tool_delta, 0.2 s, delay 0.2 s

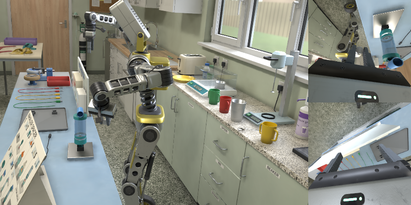R -389 345 2081, 0 100 0, 4 0 -100, 110. L -186 539 1337, 4 83 55, -98 -8 20, 22. Base. Camera 1595, 2 31 95, 100 -6 0

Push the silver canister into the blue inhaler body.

R500500500 L562533467483490463494 B500500500
